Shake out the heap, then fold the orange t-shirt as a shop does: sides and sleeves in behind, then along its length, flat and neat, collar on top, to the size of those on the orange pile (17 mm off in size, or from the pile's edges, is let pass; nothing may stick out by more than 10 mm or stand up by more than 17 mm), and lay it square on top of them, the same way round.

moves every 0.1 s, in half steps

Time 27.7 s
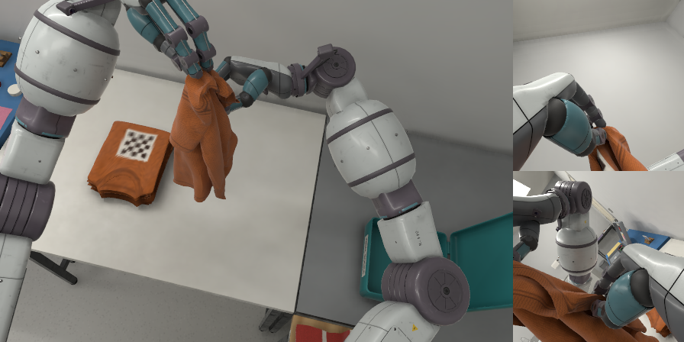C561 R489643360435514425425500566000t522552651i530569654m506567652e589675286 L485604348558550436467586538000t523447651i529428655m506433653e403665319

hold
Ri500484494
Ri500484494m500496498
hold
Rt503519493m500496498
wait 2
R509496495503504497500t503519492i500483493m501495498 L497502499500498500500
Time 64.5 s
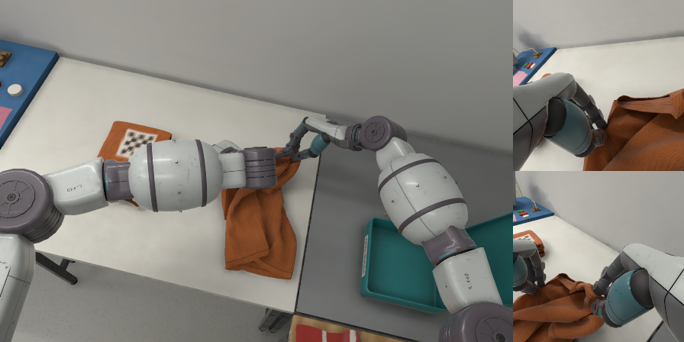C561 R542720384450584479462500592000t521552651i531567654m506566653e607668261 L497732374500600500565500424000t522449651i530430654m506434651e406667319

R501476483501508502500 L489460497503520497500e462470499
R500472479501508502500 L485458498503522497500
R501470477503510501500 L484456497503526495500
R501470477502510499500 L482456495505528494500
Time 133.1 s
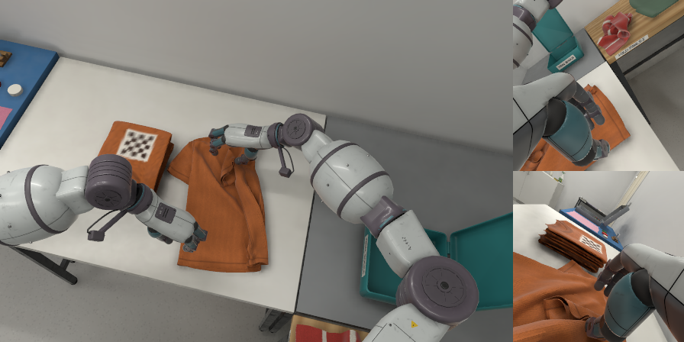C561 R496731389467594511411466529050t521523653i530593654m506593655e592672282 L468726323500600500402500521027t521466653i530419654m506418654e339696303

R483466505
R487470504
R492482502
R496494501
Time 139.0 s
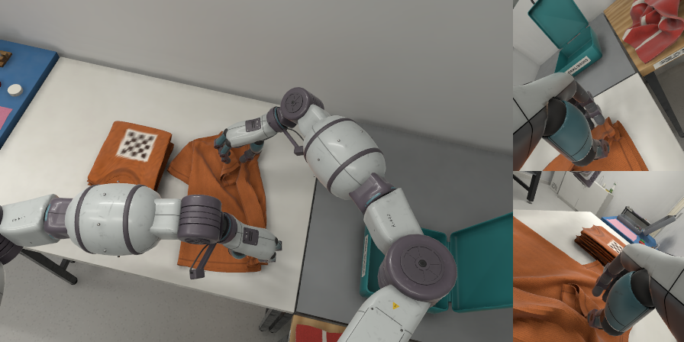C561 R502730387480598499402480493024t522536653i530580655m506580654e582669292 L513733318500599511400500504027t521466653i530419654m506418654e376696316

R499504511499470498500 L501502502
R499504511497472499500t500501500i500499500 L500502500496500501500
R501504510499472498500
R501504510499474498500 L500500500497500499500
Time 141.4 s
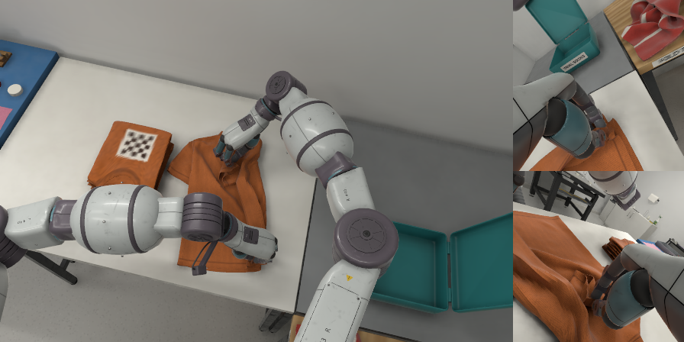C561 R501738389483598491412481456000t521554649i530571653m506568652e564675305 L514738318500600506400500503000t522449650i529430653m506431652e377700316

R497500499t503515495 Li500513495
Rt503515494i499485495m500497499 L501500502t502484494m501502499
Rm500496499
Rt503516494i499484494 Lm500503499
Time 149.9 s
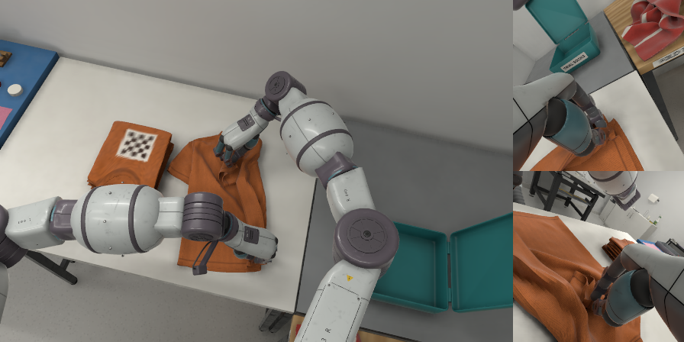C561 R500738389483598491412481456000t520554651i530570655m505566653e564675305 L514738319500600506400500503000t521448651i530430654m506434652e377700316

R506478500 L501490497
R508468500501500497500 L501488497498502501500
R508464500501502497500 L503486497496502501500
R511460501501502497500 L504484499
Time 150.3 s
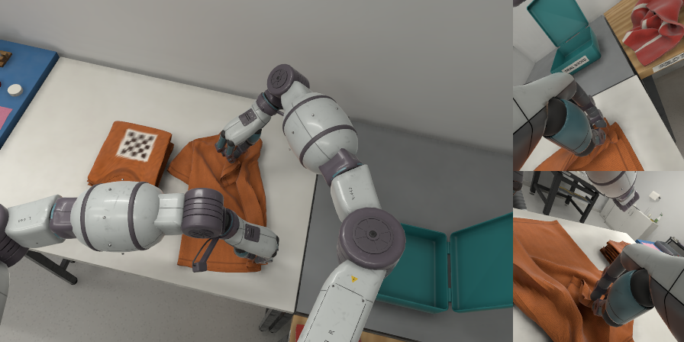C561 R502730389485599493412483456000t520554651i530570655m505566653e565671304 L514735318500600503400500504000t521448651i530430654m506434652e377699316

R511458501501502497500 L502484499496500499500
R511456501501502497500 L501482497
R511456501501502497500 L501482497496502501500
R512458498501502497500 L503480497
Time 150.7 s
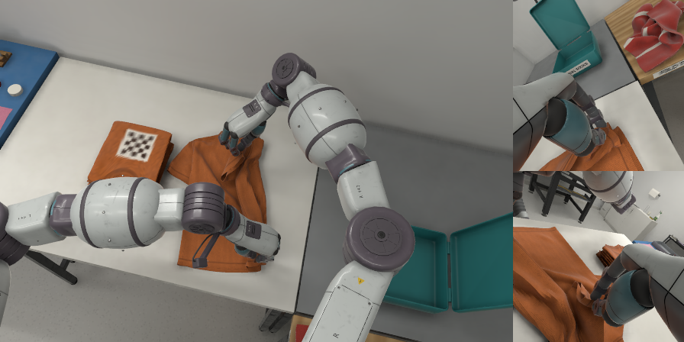C561 R505721389487599494411485458000t520554651i530570655m505566653e566666303 L515731317500600500400500505000t521448651i530430654m506434652e378698316

R512458498499502498500 L503480497
R514460498499502498500 L503478497
R516462497500502500500 L503476497500502500500e503480503
R518460498500504500500 L503474497
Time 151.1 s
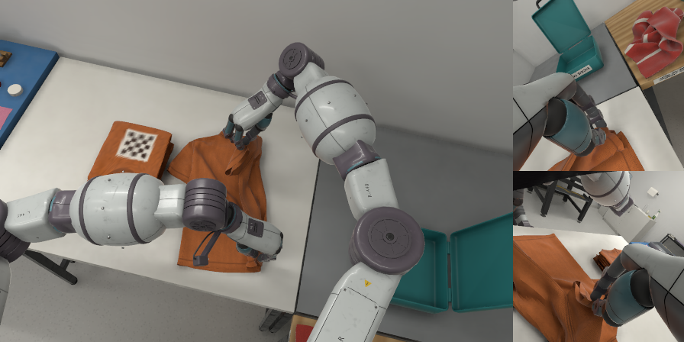C561 R508712388487599494410486459000t520554651i530570655m505566653e568662301 L516726317500600500400500506000t521448651i530430654m506434652e380695317

R520458498 L503472495501502502500
R520458496500502500500 L505470494499504503500
R522456495500504500500 L505466494
R522456495 L505464494501504502500
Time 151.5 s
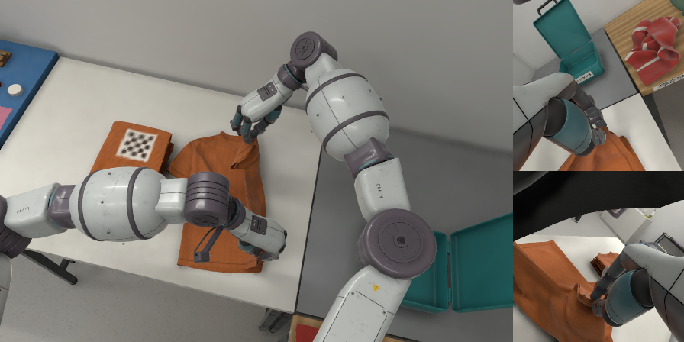C561 R513703388487599495409486462000t520554651i530570655m505566653e570658299 L516719316499600500400499508000t521448651i530430654m506434652e382691318

R524456495500504500500 L505464494501504502500
R524456495500504500500 L505464494501504502500
R524458495500504500500 L505464494501504502500
R522460497500504500500 L505466494501504502500e509472503
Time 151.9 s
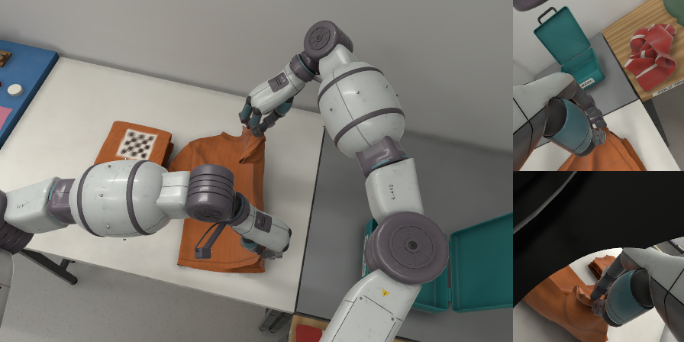C561 R518693386487599495408486464000t520554651i530570655m505566653e573654297 L517712314497600501401497511000t521448651i530430654m506434652e384686319

R524462497 L505468496499504503500
R522464495498502501500 L505468496499504503500
R520466496500504500500 L505470494501504502500
R518470497 L503472497501502502500
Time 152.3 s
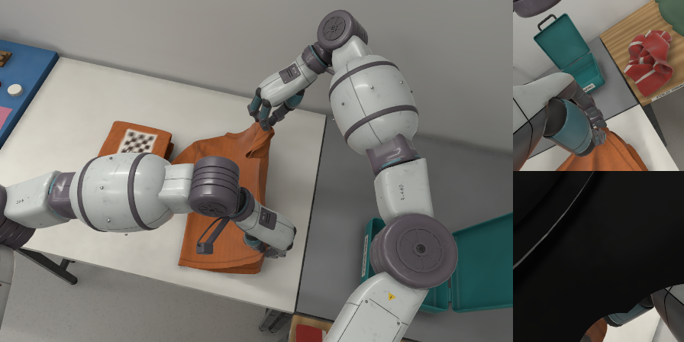C561 R522686386487599496407486466000t520554651i530570655m505566653e574651295 L518706314496600501401496514000t521448651i530430654m506434652e387681319

R518472497499502498500 L503474497501502502500
R514476498 L501480497501502502500
R510480499500502500500 L501486497501502502500
R506488498 L502492499
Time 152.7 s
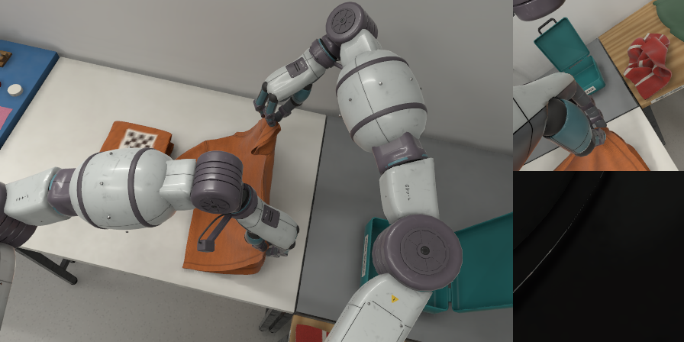C561 R525681385487599496406486468000t520554651i530570655m505566653e574648294 L519701313495600501401494515000t521448651i530430654m506434652e389678319

L502496499
hold
hold
hold
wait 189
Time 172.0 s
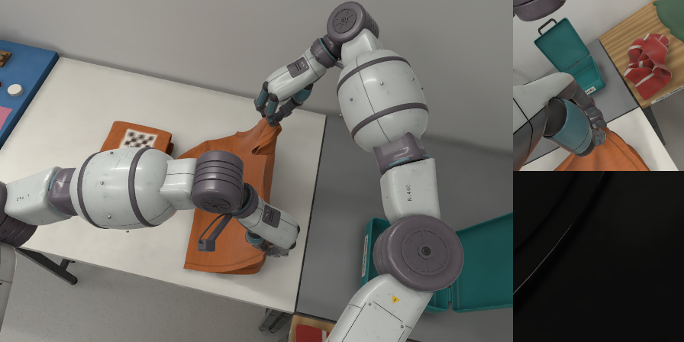C561 R525680385487599496406486468000t520554651i530570655m505566653e575648294 L519701313495600501401494515000t521448651i530430654m506434652e389678319

R514510498500502500500 L506508498
R528522496500504500500 L511516496500502500500
R537530493500504500500 L517522495
R541534491500504500500 L519524494
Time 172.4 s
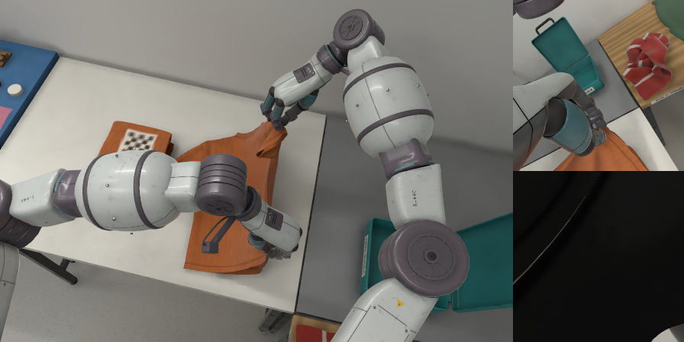C561 R530685384487599496406486469000t520554651i530570655m505566653e578650291 L521703312495600501401494516000t521448651i530430654m506434652e391680320

R545536490500504500500 L521526493500502500500
R549538489500506500500 L522526491e519508500
R551540488500506500500 L522528491e515508500
R553544488500506500500 L523530493e515512500
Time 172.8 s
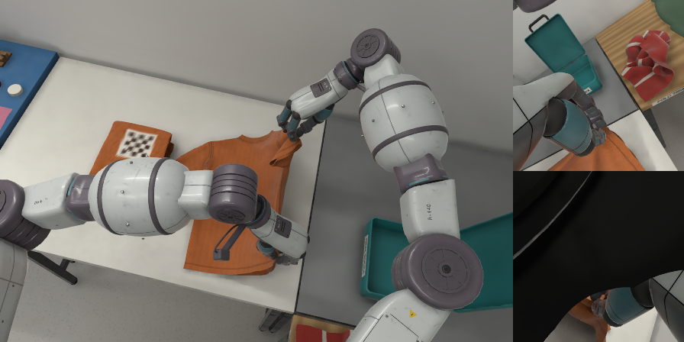C561 R539692382487599496405487473000t520554651i530570655m505566653e584654287 L525708311494600501402494517000t521447651i530430654m506434652e395682320

R551544490 L523532493499502498500e515516500
R551544490500504500500 L523530493e516520499
R545542490500504500500 L521528493500502500500e516516499
R545542490500504500500 L519528494
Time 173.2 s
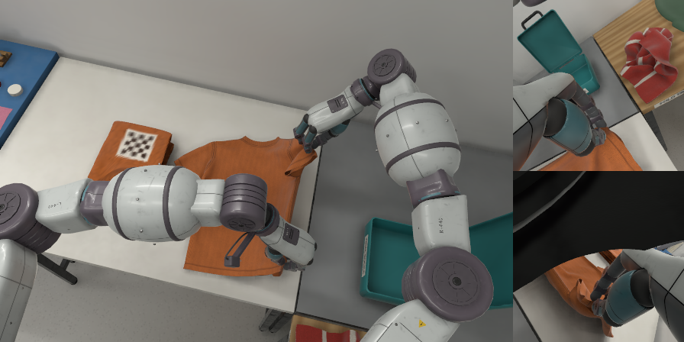C561 R551703380487599497404486477000t520554651i530570655m505566653e590658283 L530716309495600501402495518000t521447651i530430654m506434652e399685319

R541540491500504500500 L519528492502502499500
R539540492500504500500 L519528492
R537544491500504500500 L517528493500502500500
R537544493500504500500 L517530495
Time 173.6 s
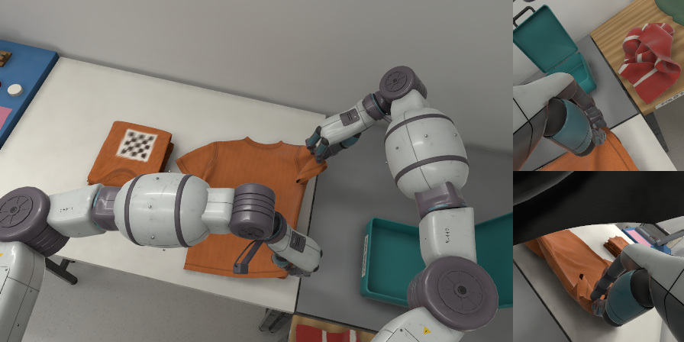C561 R559711378486599497403486479000t520554651i530570655m505566653e593663280 L534721308495600501402495520000t521447651i530430654m506434652e402689319

R539544492 L517530495500502500500
R539546492500502500500 L519530492
R537546493499504498500 L519528492
R536544493 L517528495500502500500
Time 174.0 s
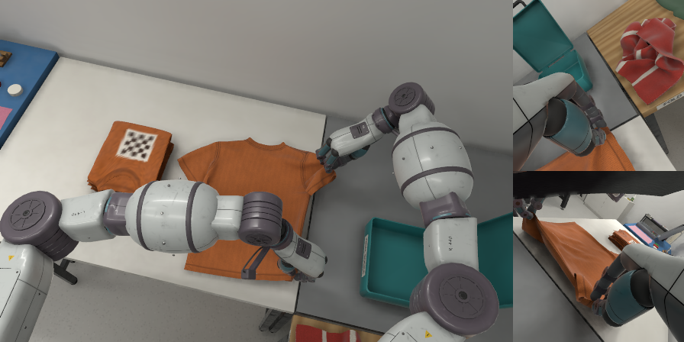C561 R568720376486599497403486481000t520554651i530570655m505566653e595667278 L538728306495600501402494521000t521447651i530430654m506434652e406692318

R533544492500502500500 L513528496e510506499
R531542492500502500500 L513526494e506490500
R529536493 L515522493e509480501
R525532494502502499500 L513520494499502498500e507482502
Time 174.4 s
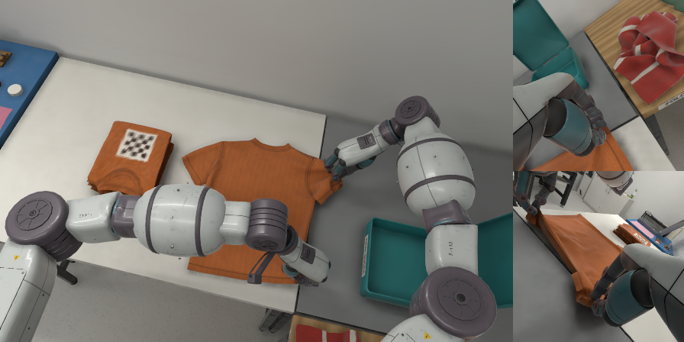C561 R575731375486599497402486483000t520554651i530570655m505566653e597670277 L541734305494600501403494522000t521447651i530430654m506434652e408691318

R522528495 L510520497e503488501
R516522497500502500500 L508514498e504484501
R508512500 L504508499
hold
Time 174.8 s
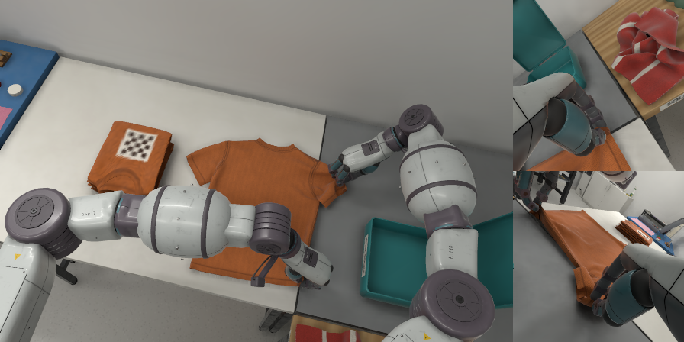C561 R579736374486599498402486484000t520554651i530570655m505566653e597672276 L543737304495600501403495522000t521447651i530430654m506434652e409688319

hold
hold
hold
hold
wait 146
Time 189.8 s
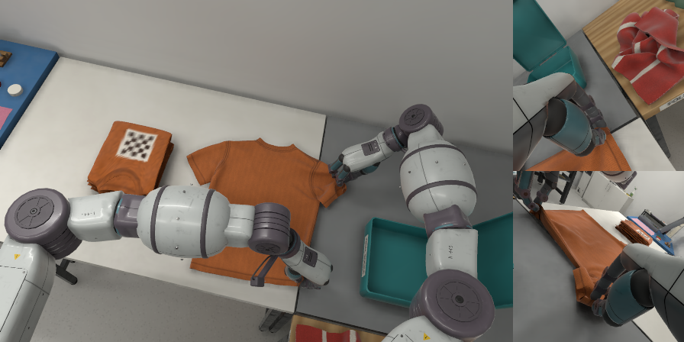C561 R579735374486599498402486484000t520554651i530570655m505566653e597672276 L543738305495600501403495522000t521447651i530430654m506434652e409689319

R494490502499504498500 L498496501
R488478502501506496500 L496490501499500498500
R486468502502506493500 L494486500501500496500
R484464503500506494500 L494484500500500494500
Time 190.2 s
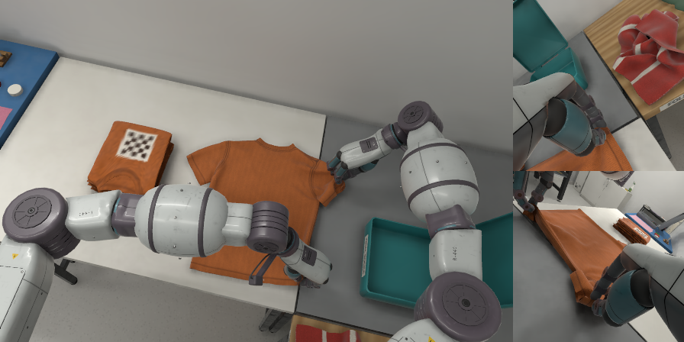C561 R577732374489599499401489488000t520554651i530570655m505566653e598670274 L542736305497600501403497522000t521447651i530430654m506434652e407688319

R480460504500508494500 L494484500498500494500
R478460505500510494500 L494484502498500494500
R476460505502510493500 L492484502498500494500
R475460506501510491500 L492482502498500494500
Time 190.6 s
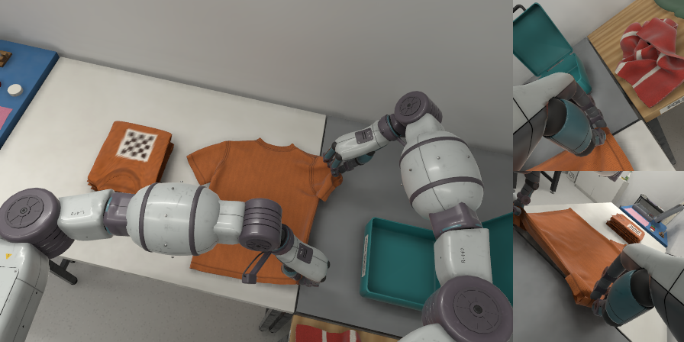C561 R573723375494600500400494494000t520554651i530570655m505566653e600665272 L541732305501600500403501522000t521447651i530430654m506434652e404689319

R475464506501512491500 L492484502498500494500
R470468505500512492500 L490486503498500494500
R468474506500514492500 L489490504498500494500
R463474509500514492500 L487490504498500494500
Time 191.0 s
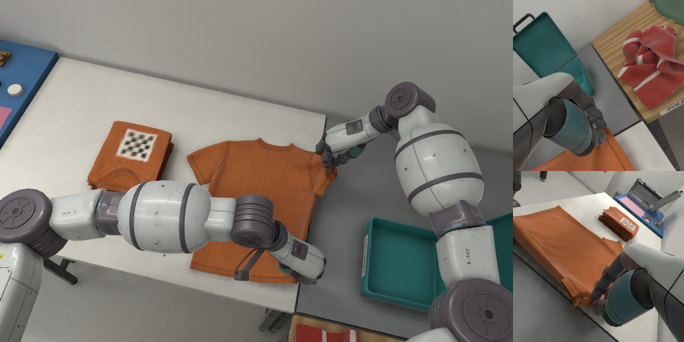C561 R567716376501600500400501502000t520554651i530570655m505566653e600660270 L540729305505600499403505522000t521447651i530430654m506434652e400690319

R459476511499516490500 L484490503498500492500
R453478510499518490500 L484490503498500492500e473506500
R449480512500520487500 L482492503498500494500
R449484512498520488500 L482494503498500494500
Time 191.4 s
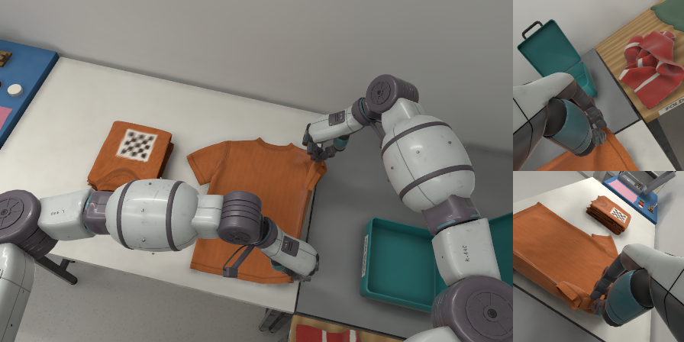C561 R557711379510599498402510517000t520554651i530570655m505566653e599655271 L536727306511599498403511522000t521447651i530430654m506434652e394692319

R449486512499518490500 L482496503498500492500
R452492513499518490500 L483498505498500492500
R452500513499520490500 L483500505498500492500
R451508511497520490500e483488518 L483502505498500494500
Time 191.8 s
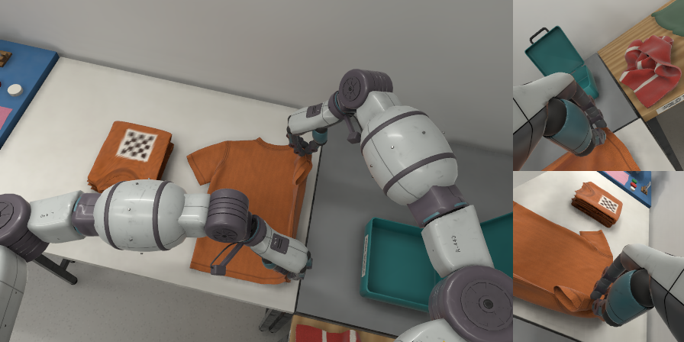C561 R548709381517598494406518529000t520554651i530570655m505566653e595650274 L533726307516599496404516522000t521447651i530430654m506434652e388696318

R449514512497520490500e481492520 L485506505498500492500
R450522514497522490500 L485508505500500492500
R454524512497520490500 L483510505498500492500
R455522512497518490500 L486508502498500492500
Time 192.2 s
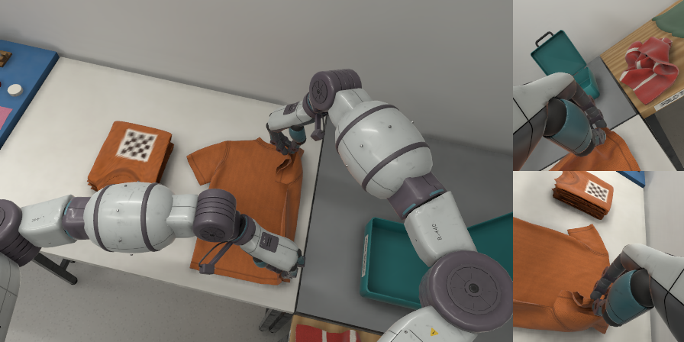C561 R536713384523596488415526545000t520554651i530570655m505566653e590647279 L529728308522597495405522522000t521447651i530430654m506434652e383701317

R463520509496516493500i499482493 L489508504498500494500
R471516507499512496500 L490506503499500496500
R485510505499506498500
hold
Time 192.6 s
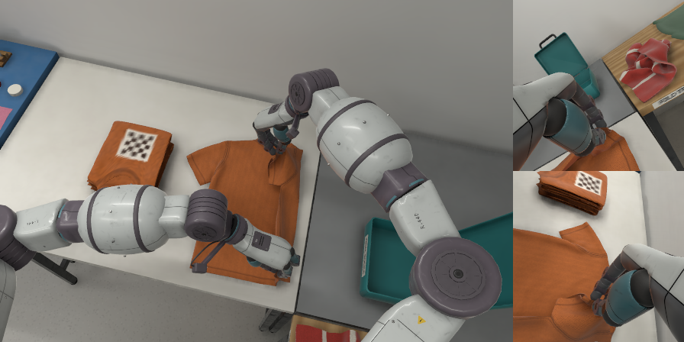C561 R530717386526595483420531552000t520554651i529570655m505566653e586646283 L527729308525597494406526521000t521447651i530430654m506434652e380704315

R502500499
L500500500
hold
hold
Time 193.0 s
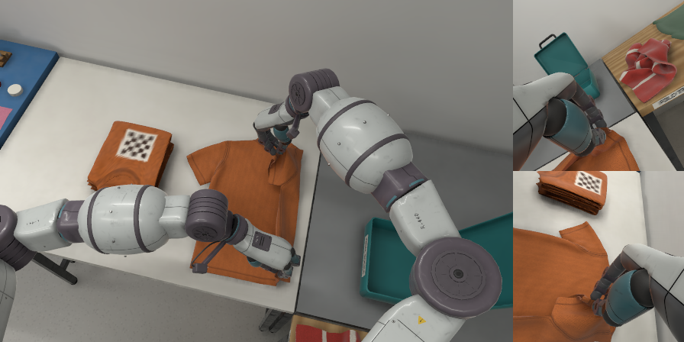C561 R530717385526595483420531552000t520554651i529570655m505566653e586646283 L528729308525597494406526521000t521447651i530430654m506434652e380704315

hold
hold
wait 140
R494502502499504498500 L492500500
R490504503499508498500 L486500502499500498500
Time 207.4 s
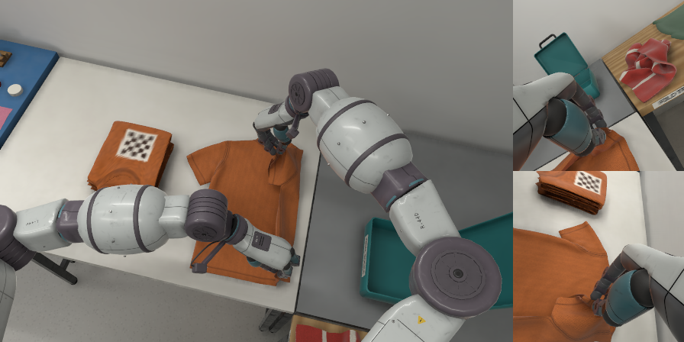C561 R530717386526595483421531552000t520554651i529570655m505566653e585645283 L527729308525597494406526521000t521447651i530430654m506434652e379704315

R484506503499508498500 L478500505
R482508503499510498500 L476500505499502496500e473502494
R483508505499510498500 L476500505e473502494
R485508505499510498500 L477500507499500498500
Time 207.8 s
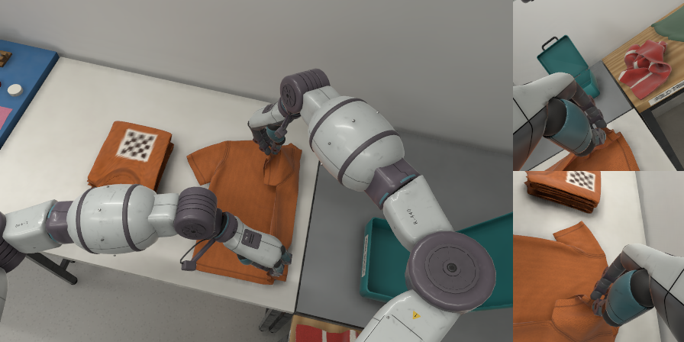C561 R527718386526595481425533557000t520554651i529570655m505566653e583644285 L523729309527596494406528522000t521447651i530430654m506434652e374705314

R489512504497510499500 L482500503499500498500
R490512503497510499500 L486500502499500498500
R492514502499508498500 L490502503
R494516502499506498500 L492504502
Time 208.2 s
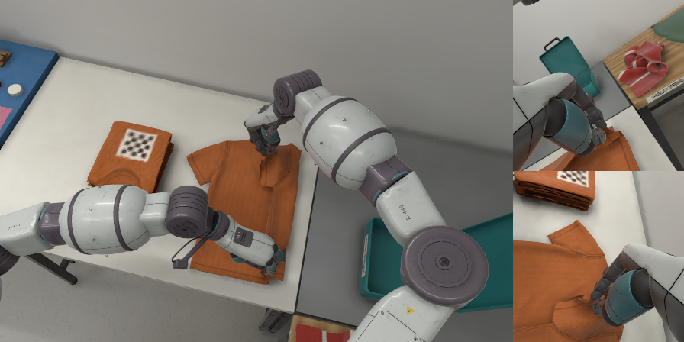C561 R524721387526594477430534562000t520554651i529570655m505566653e581644287 L519729310528596493407529522000t521447651i530430654m506434652e370706313

R498520501499506498500 L496508501499500498500
R498526501499506498500 L496512501
R498528501499506498500 L496514501
R498528501499506498500 L496514501
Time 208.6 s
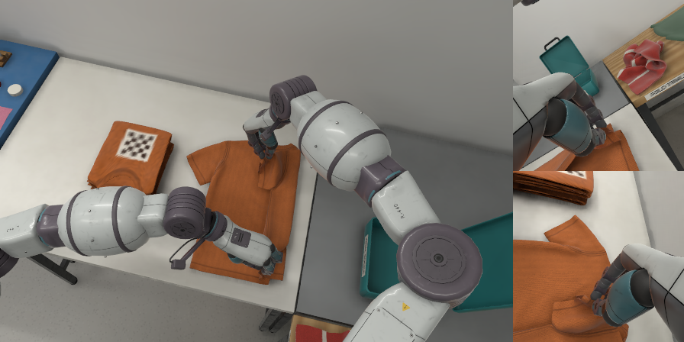C561 R523726387526593475433536565000t520554651i529570655m505566653e580645288 L518731310529595493407530522000t521447651i530430654m506434652e369708312

R498524501499506498500 L498514501
R498522501498506501500 L498512501499500498500
R498520501498504501500 L498510501
R498518501499502498500 L498508501
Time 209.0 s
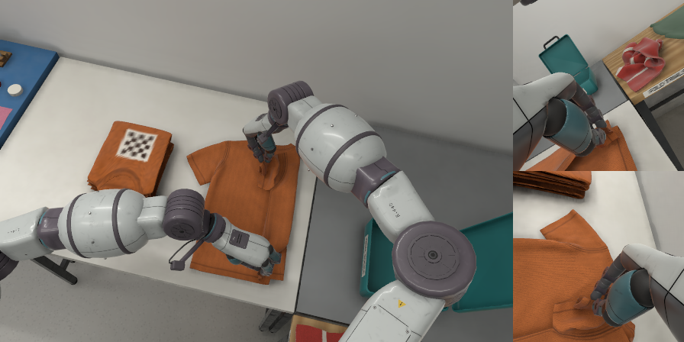C561 R523731387525593473436537567000t520554651i529570655m505566653e579646289 L518734310530595493407531521000t521447651i530430654m506434652e368711311

L498506501
hold
hold
hold
hold
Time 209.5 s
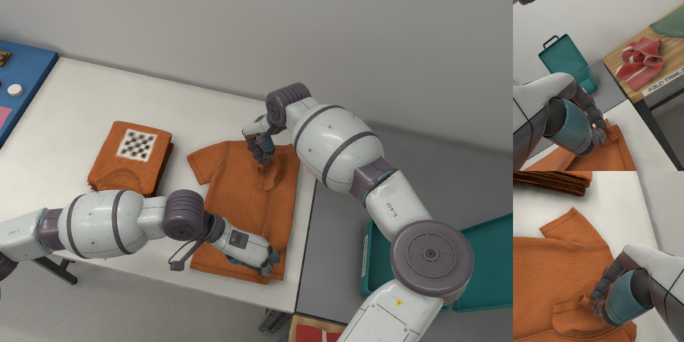C561 R523732387526593473437538568000t520554651i529570655m505566653e579646289 L517735311530595493407531522000t521447651i530430654m506434652e368711311

hold
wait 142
R496500499500504500500 L498500501
R489500497500508500500 L496500501
R482498495500510500500 L492500502
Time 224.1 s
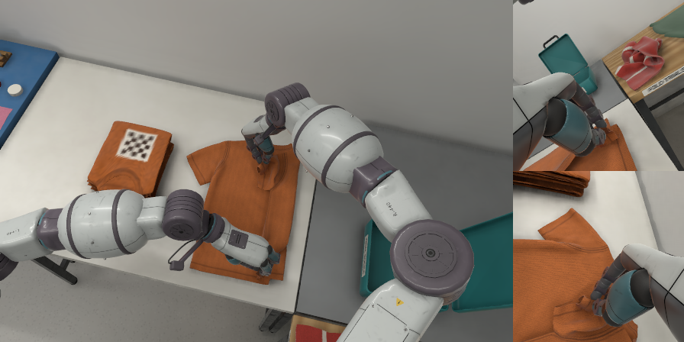C561 R522733387525593472439538569000t520554651i529570655m505566653e579646289 L517735311530595493407531522000t521447651i530430654m506434652e368711311

R482498495500510500500 L492500502
R484496497500510500500 L492500502
R487498498500510500500 L494500502
R489502499500508500500 L496502501
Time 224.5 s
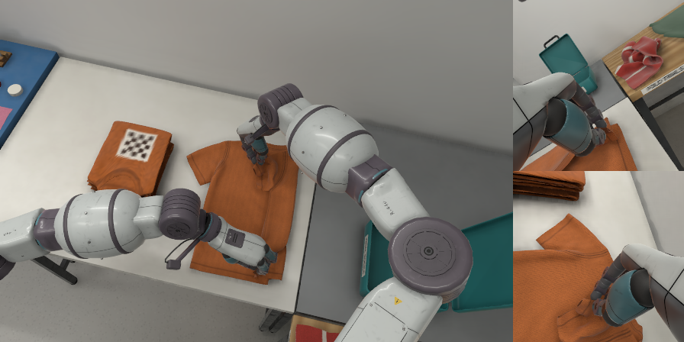C561 R518732386523593470444538574000t520554651i529570655m505566653e577644290 L515735311530595493407531521000t521447651i530430654m506434652e366711310

R491506499500508500500 L496504501
R495510497500508500500 L498506501
R495514497500506500500 L498506501
R496514499500504500500 L498506501
